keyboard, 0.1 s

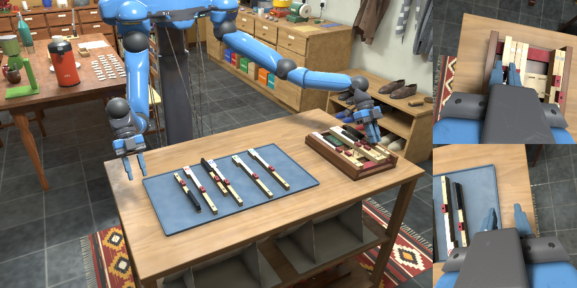R -269 647 874, 27 79 -55, -90 0 -44, 34. L 598 685 1122, 24 79 -56, -92 -1 -40, 12. Base. Camera 775, -1 52 85, 100 2 0

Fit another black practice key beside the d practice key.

L> f2 x12
